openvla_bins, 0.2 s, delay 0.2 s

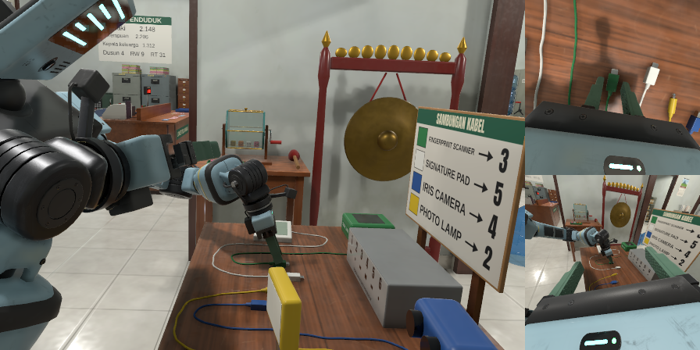R -117 -17 513, 33 -12 94, 91 -22 -35, 110. L 36 196 991, 34 92 20, 1 21 -98, 31. Camera 428, 4 -98 -21

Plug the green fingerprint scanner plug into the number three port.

128 128 128 128 128 128 255 129 129 128 128 128 128 73
